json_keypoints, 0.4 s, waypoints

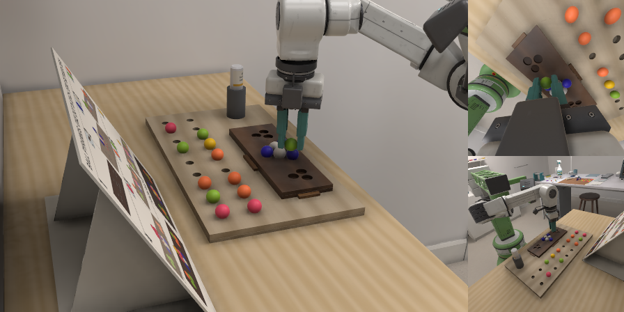R 746 152 81, 0 0 -100, 96 -29 0, 23. Camera 954 1120 532, -10 -89 -44, -99 10 1
{"arm": {"points": [746.1, 151.9, 201.0, 725.9, 157.8, 81.0, 766.9, 145.3, 81.1]}}

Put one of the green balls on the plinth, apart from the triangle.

{"arm": {"points": [729.2, 173.4, 188.2, 710.2, 179.1, 68.2, 748.3, 167.5, 68.2]}}
